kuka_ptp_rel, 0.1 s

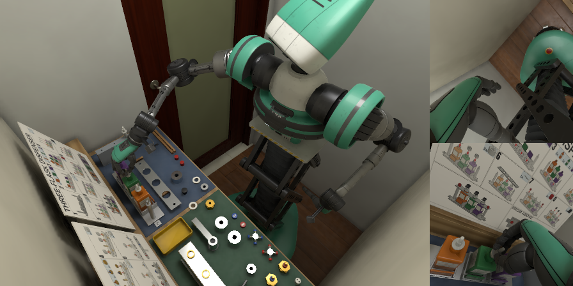R joints 47 60 -50 104 37 -70 59, 553 -311 1024, 8 1 -100, 94 -32 7, 3, tips 15 38 124, 25 56 126, 6 56 124, -10 43 56, -22 42 51. L joints -57 16 9 135 -149 103 -89, 26 209 834, -37 -74 -56, 25 -66 71, 96, tips 15 12 123, 21 -106 124, 4 -106 125, -13 -107 122, -28 -104 102. Torso joints 369. Base. Camera 716 332 1846, -45 -47 -76, -72 70 0

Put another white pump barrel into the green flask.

R: PTP_REL {A1 -0.31, A2 -0.16, A3 -0.12, A4 -0.32, A5 -0.33, A6 0.43, A7 0.09}
R: GRIP(0.0)
